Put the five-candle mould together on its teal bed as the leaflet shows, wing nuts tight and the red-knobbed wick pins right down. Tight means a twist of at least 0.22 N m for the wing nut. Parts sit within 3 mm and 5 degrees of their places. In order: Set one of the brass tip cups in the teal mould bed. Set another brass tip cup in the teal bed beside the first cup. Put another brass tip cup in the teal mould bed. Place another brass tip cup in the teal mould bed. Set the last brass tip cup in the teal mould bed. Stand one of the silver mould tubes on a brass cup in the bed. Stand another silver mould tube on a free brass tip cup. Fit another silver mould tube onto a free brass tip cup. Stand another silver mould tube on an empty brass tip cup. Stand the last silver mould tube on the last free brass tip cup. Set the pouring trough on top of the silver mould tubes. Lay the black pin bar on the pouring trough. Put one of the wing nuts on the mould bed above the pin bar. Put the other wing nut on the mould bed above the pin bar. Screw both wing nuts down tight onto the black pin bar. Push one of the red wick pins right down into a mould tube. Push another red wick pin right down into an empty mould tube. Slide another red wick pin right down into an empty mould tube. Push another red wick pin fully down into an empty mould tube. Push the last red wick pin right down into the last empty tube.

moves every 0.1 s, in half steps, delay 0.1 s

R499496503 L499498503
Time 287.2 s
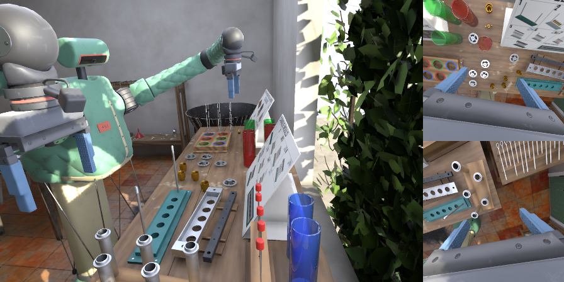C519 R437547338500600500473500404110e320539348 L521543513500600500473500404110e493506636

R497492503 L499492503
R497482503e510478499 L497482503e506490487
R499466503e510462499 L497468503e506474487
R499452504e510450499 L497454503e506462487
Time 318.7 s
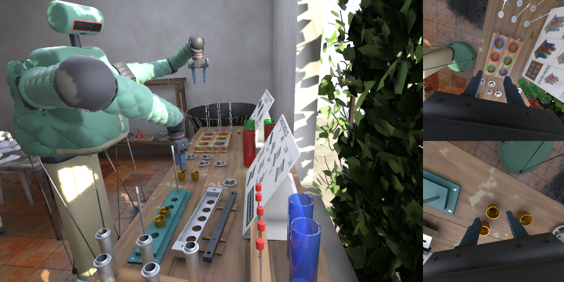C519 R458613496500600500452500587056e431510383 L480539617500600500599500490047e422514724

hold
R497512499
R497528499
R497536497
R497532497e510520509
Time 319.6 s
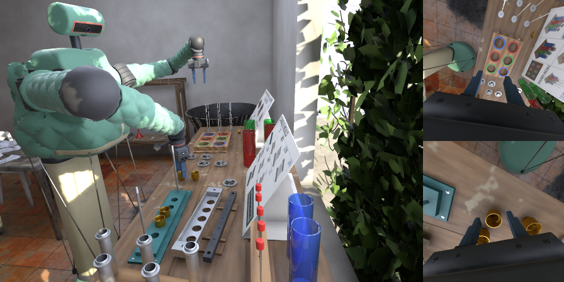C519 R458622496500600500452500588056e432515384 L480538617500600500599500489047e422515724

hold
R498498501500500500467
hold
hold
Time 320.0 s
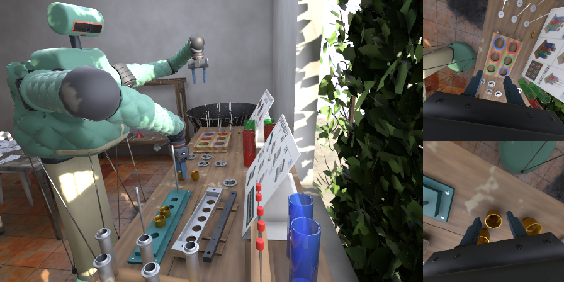C519 R458622496500600500452500588054e432516384 L480539617500600500599500490047e422515724

hold
hold
hold
R499480496
R499458496
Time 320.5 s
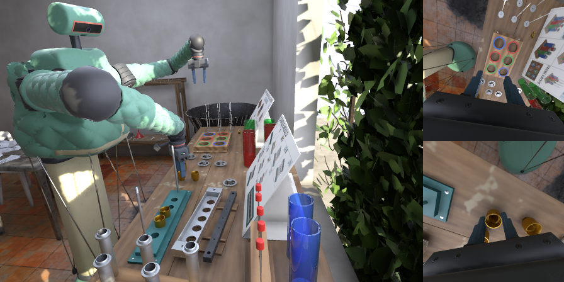C519 R458622496500600500452500588034e432516384 L480539617500600500599500490047e422515724

R497426492e487456494
R494404487e479436488
R493392473500498500500
R492396458
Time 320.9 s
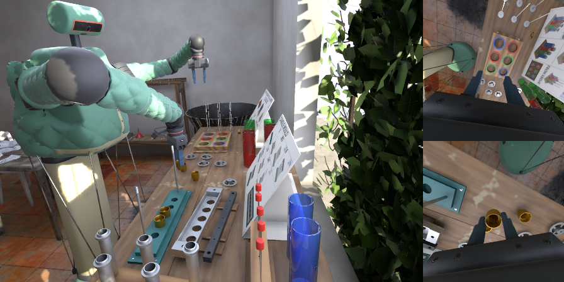C519 R458605494501600500451500587034e428506381 L480538617500600500599500490047e422514724

R493400448500496500500
R494402443500496500500e431452464
R494404443498496501500e432452466
R493404441498496501500e427458465
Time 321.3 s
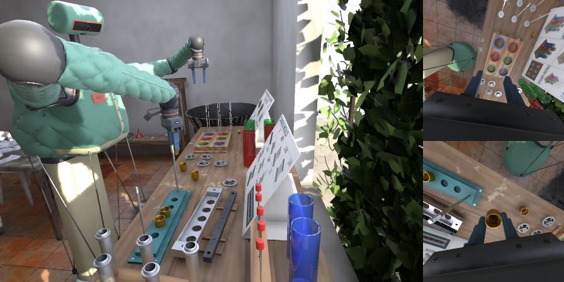C519 R456585483501600500449500586034e413494372 L480539617500600500599500490047e422514724

R493406435500494500500e418468462
R490414425500494500500e410482458
R489434411500494500500e406500458
R489458398500492500500e401514457
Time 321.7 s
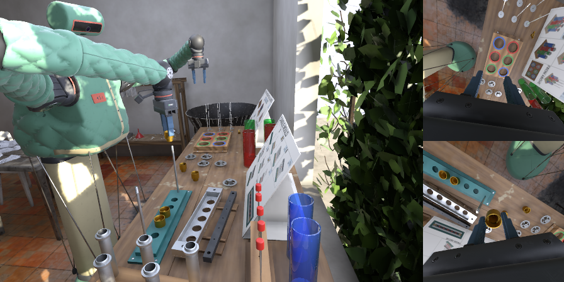C519 R455566469501600500445501584034e394487363 L480539617500600500599500490047e422515724

R488480390501492502500e403526461
R487492386498492501500e403534463
R486498391498492501500e409540467
R488498388498490501500e411540473
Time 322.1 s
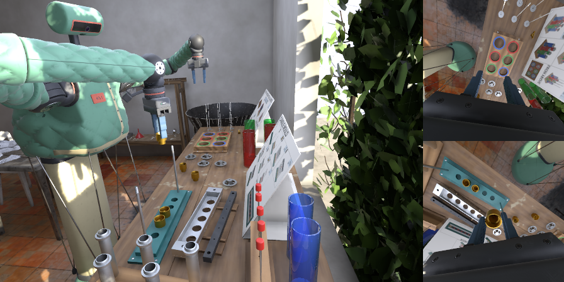C519 R453563445500600500440500580034e371492353 L480538617500600500599500490047e422515724

R488498388500490500500e411534479
R486498391500492500500
R487498386498492501500
R488506390498492501500
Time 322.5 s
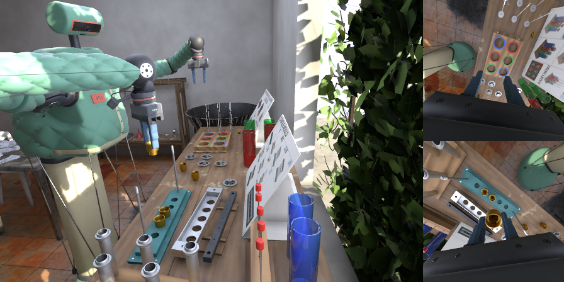C519 R450563422500600501435499576034e350501348 L480539617500600500599500490047e421515724

R490528402499492498500
R491556417500494500500
R494582449498496501500e487524498
R497600478e506514498
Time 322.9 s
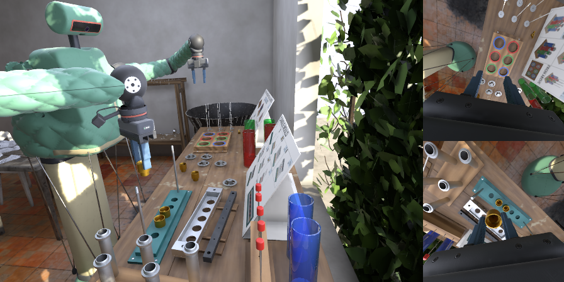C519 R449571402500600501431499573034e336509347 L480538617500600500599500490047e422515724

R499608496e518514498
R499606503e525514498
R497602503e529514499
R496596501e529514499
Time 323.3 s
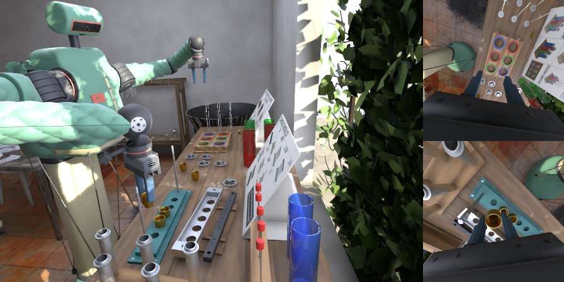C519 R449594400499600500431500572034e337513346 L480538617500600500599500489047e422515724

R499576503e529508499
R499554503
R499530503
R496516501
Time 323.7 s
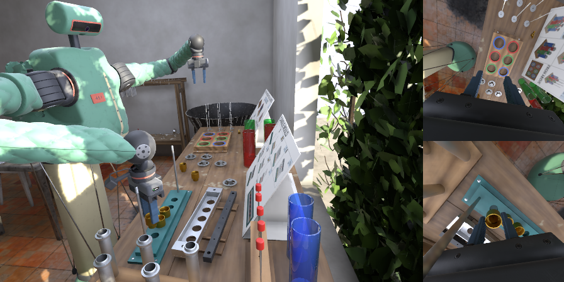C519 R449609401500600500431500572034e341515346 L480538617500600500599500489047e422515724

hold
hold
hold
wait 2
R501496502
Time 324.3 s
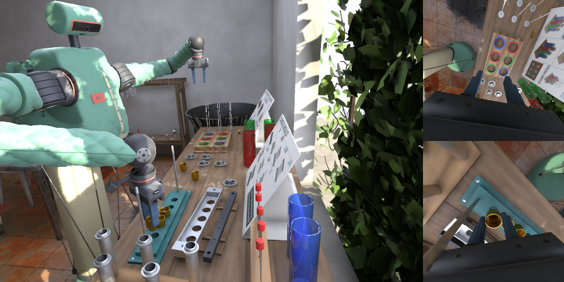C519 R448611401500600500431500572034e342516346 L480538617500600500599500490047e422515724

hold
hold
hold
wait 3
R498506501
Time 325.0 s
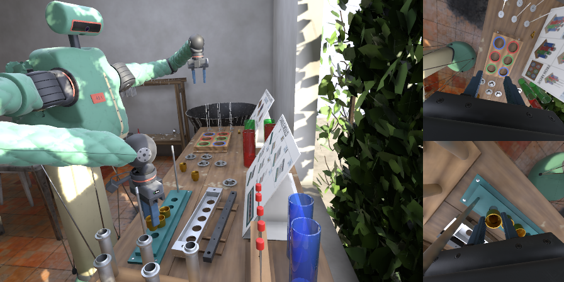C519 R449611401500600500431500572034e342516346 L480538617500600500599500490047e422515724

R498516501
R496522501
R496524501
R498524501
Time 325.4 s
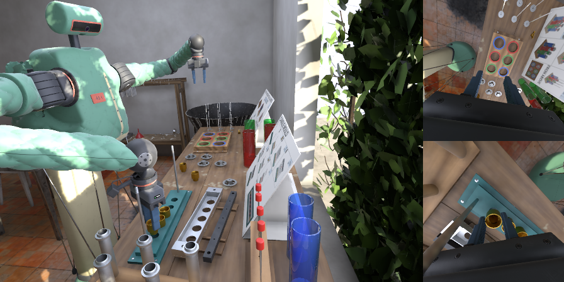C519 R449615401500600500431500572034e343517346 L480538617500600500599500490047e422515724

R498522501
R498516501
R498508501
R498502501
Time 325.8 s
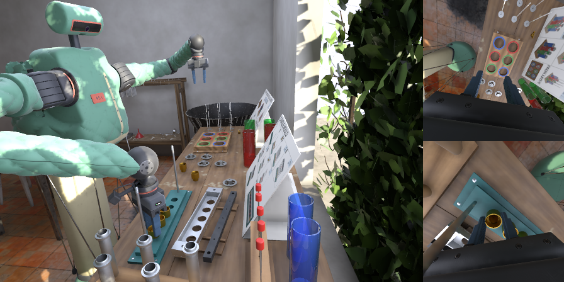C519 R449620401500600500431500572034e345518346 L480538617500600500599500490047e422515724

hold
hold
hold
R498500501500500500513
hold
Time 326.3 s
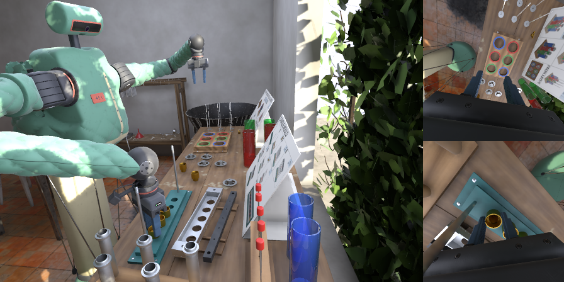C519 R449620401500600500431500572034e345518346 L480538617500600500599500490047e422515724

hold
hold
hold
hold
R498478501
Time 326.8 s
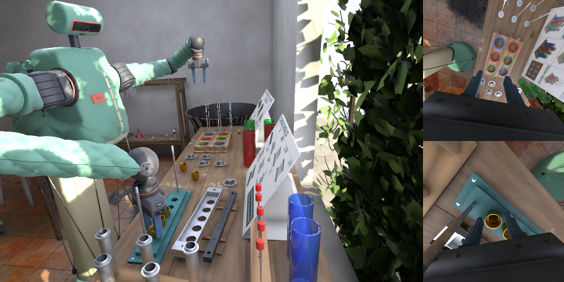C519 R449621401500600500431500572047e345518346 L480538617500600500599500490047e422515724

R498456501
R496426501e487480500
R497402505
R502392518
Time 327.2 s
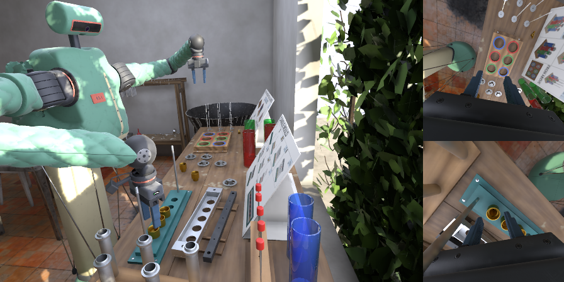C519 R449609401500600500431500572047e342516346 L480538617500600500599500490047e422515724

R508398535500500500510
R516414560e543466502
R521430582e572458507
R524442595
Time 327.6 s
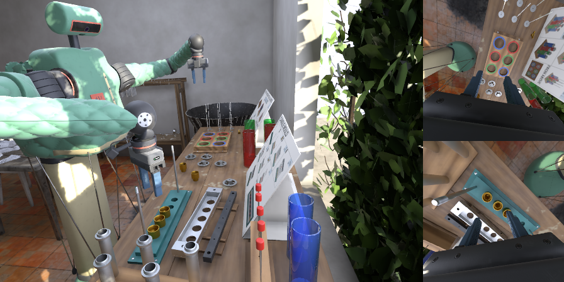C519 R451589411501600500431501572057e343511347 L480538617500600500599500490047e422515724

R525448601
R524452602
R524454604e605456524
R524456602e605452530
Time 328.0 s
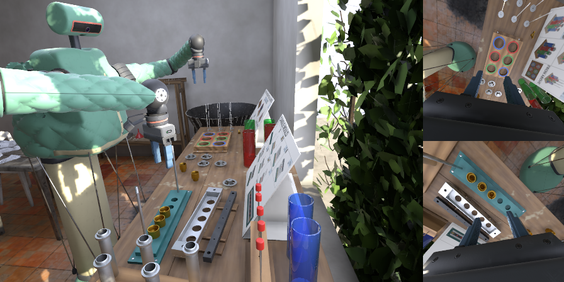C519 R457579432500600499431501572057e361503349 L480539617500600500599500489047e422515724

R524460604e606458534
R525474606e614466544
R527492605e618472551
R525524599e613490548
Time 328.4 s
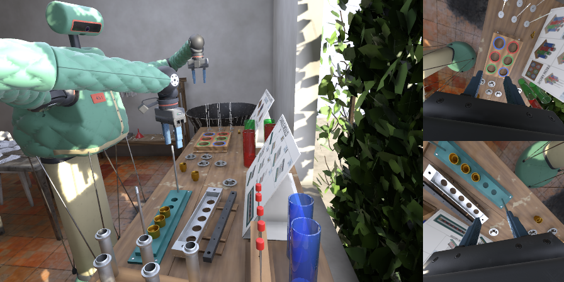C519 R462572451500600499431501572057e383494356 L480538617500600500599500490047e422515724

R522552590e610510550
R518574578e603524550
R515582571e597534550
R514584567e594544553 L495496497
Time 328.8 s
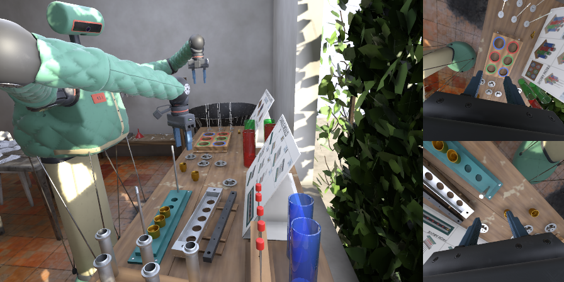C519 R468582471500600499431500572057e405494367 L480539617500600500599500489047e422515724

R514584567e590546554
R515584564e584548556
R513576559e572548550
R509564546e556544542
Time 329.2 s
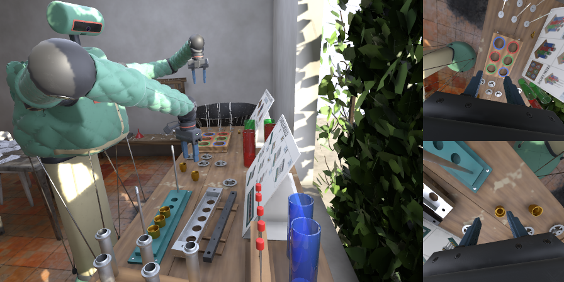C519 R472603488500600499431500572057e424502378 L480539617500600500599500490047e422514724

R505546528e537534530
R502530512e523524520
R499516504
R497504499
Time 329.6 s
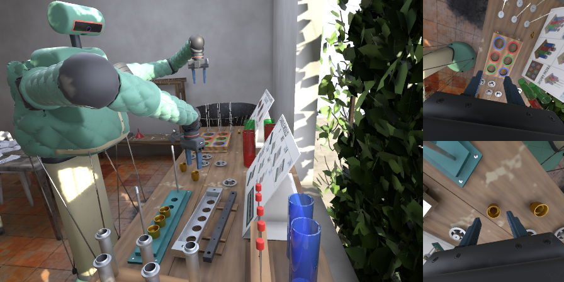C519 R473613493500600500431500572057e432509384 L480538617500600500599500489047e422514724

hold
hold
hold
hold
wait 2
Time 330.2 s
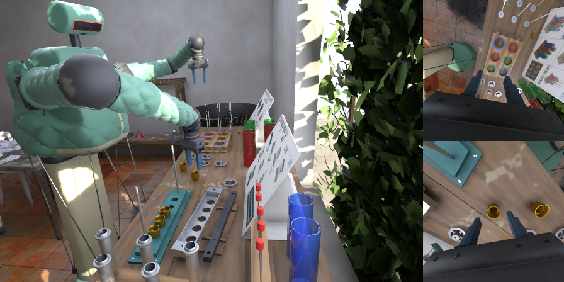C519 R473613493500600500431500572057e432509384 L480539617500600500599500490047e421514724

hold
hold
R497498497
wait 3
R496512499
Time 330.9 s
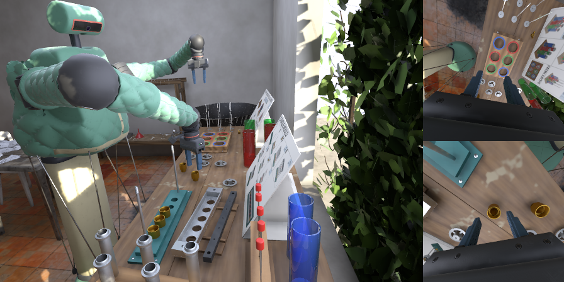C519 R473613493500600500431500572057e432509384 L480539617500600500599500490047e421514724

R496528499
R497536499
R499534496
R497524497
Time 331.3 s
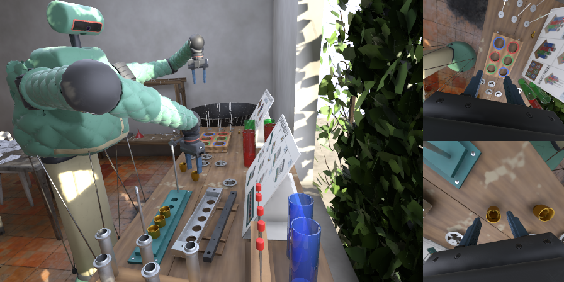C519 R473617493500600500431500572057e433513385 L480539617500600500599500490047e422514724

R497514499
hold
hold
R497498499500500500466
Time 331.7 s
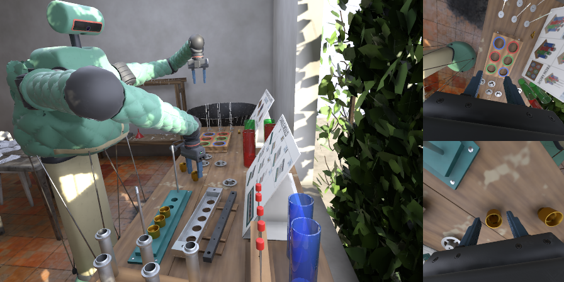C519 R473622493500600500431500572057e434516385 L480539617500600500599500490047e421514724

hold
hold
hold
hold
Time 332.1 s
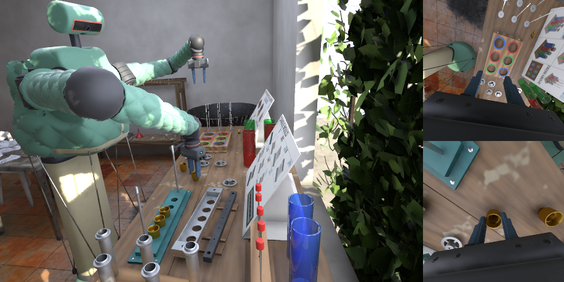C519 R473622493500600500431500572032e434516385 L480539617500600500599500490047e422514724

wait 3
R497478499
R497456497e498472501
R495424491
R490402482
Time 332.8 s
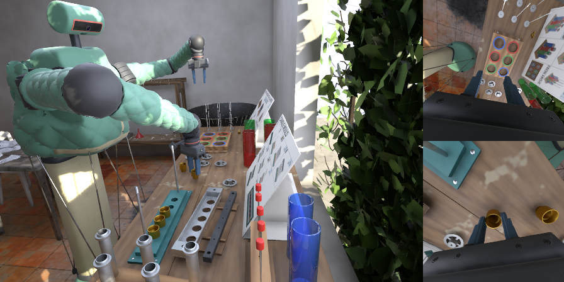C519 R473620493500600500431500572033e433513384 L480539617500600500599500490047e422514724

R487390467e455442467
R483396455e445442462
R481396449e441448463
R480396448e437454462
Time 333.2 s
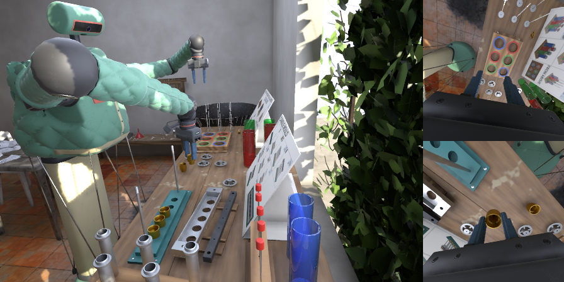C519 R471598487500600500431500572033e423500377 L480539617500600500599500489047e422515724

R482398447e435458465
R482400445e432462466
R478402440e424466462
R475416430e420478462
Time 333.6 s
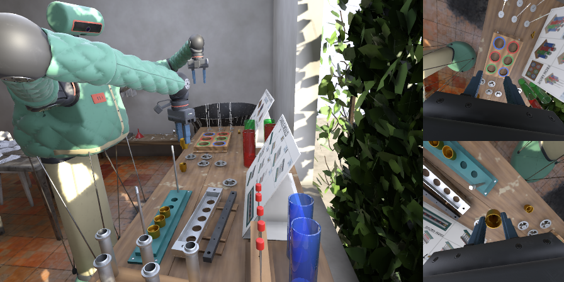C519 R467576475500600500431500572033e407490369 L480539617500600500599500490047e422515724

R471442415e409496455
R467474401e401516451
R466518404e414538457
R470556417e434550465
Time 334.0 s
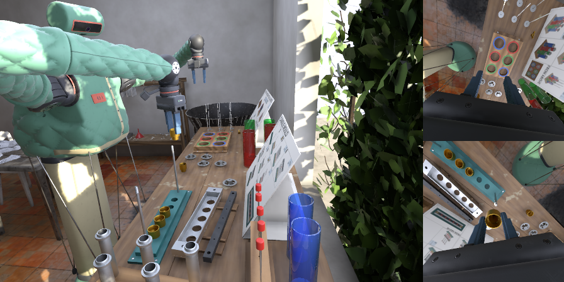C519 R462564458500600500431500572033e386489359 L480539617500600500599500490047e422515724

R479584437e461552477
R485598454e480548485
R488604464e487546487
R487602467e490546491
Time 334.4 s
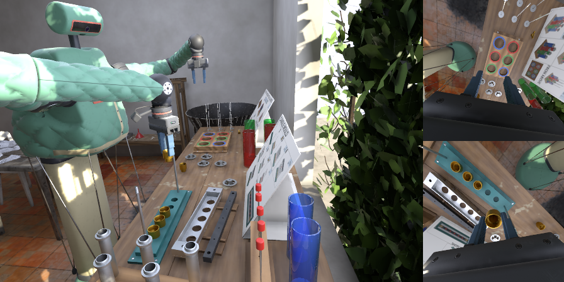C519 R457580444500600500431500572033e374500353 L480538617500600500599500490047e421515724

R485598469e493548492
R487594473e501540496
R491578480e508532499
R494552489e511522501
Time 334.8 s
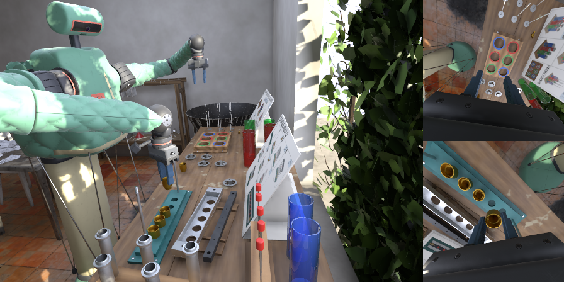C519 R455603438500600500431500572033e372509351 L480539617500600500599500490047e421515724

R497530497e513510502
R497516499
hold
hold
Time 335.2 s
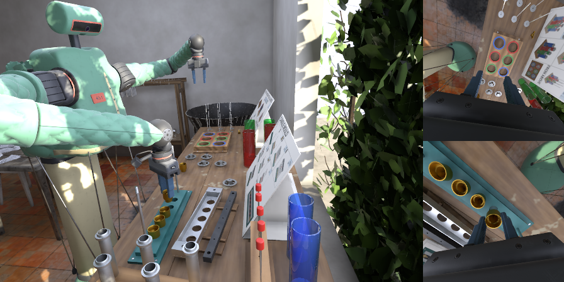C519 R454611436500600500431500572033e373512351 L480538617500600500599500490047e421515724

hold
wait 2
R498498501
hold
hold
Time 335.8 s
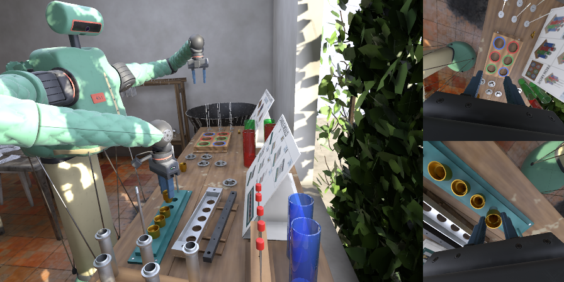C519 R454611436500600500431500572033e373512351 L480539617500600500599500490047e421515724

hold
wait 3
R497506499
R497516499
R497522499
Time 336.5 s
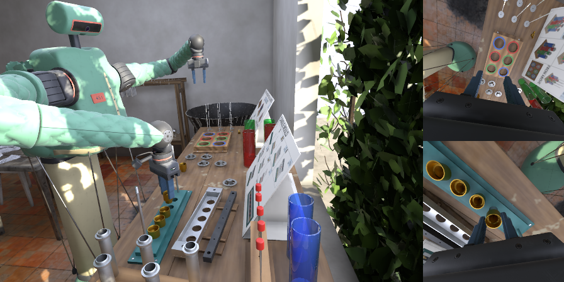C519 R454613436500600500431500572033e373512351 L480539617500600500599500490047e421515724

R499524498
R499524498
R497522499
R497516499
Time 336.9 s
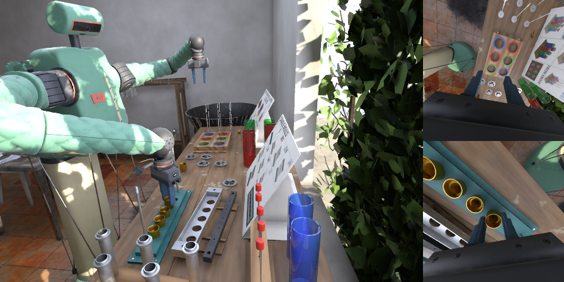C519 R455618436500600500431500572033e375515351 L480539617500600500599500490047e421515724

R497510499
hold
R497500499
hold
hold
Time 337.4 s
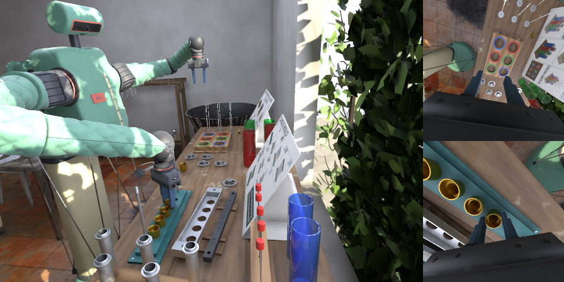C519 R455620436500600500431500572033e375516351 L480539617500600500599500490047e421515724

R497500499500500500513
hold
hold
hold
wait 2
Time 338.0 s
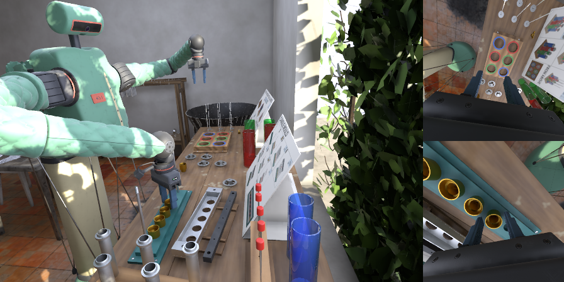C519 R455621436500600500431500572046e375516351 L480539617500600500599500490047e421515724

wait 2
R497480499
R498458501e497478499
R498426513
R498404526500500500510
